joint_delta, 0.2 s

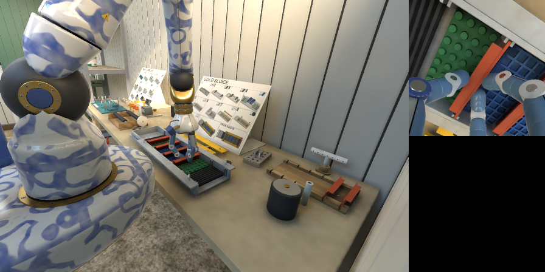R joints 14 30 35 133 -46 32 -32, 375 69 42, 0 -11 -99, -2 99 -11, 15, tips 0 -18 147, 11 9 145, -11 8 145. Torso joints 578. Base. Camera 60 -398 348, 59 71 -38, 78 -63 4

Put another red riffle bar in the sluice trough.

R499501499500498499502501t500499500i501500500m499500500 B500500500
